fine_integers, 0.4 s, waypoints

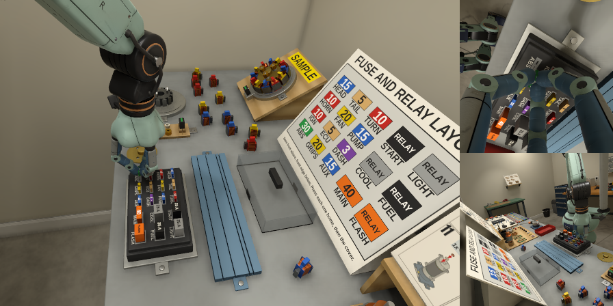R 310 290 70, -7 0 -100, 99 -9 -7, 0, tips 0 -9 145, 5 4 144, -4 5 143. Base. Camera 311 -172 520, 29 69 -66, 95 -31 9
30991,29000,6965,-22845,-20834,718,0,0,-926,14482,459,445,14394,-441,464,14335,0,0,0

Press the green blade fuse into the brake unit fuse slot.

30851,29207,6522,-22818,-20794,717,4930,0,2492,11659,-3179,-1877,9966,3116,-1767,10032,9,2,-1
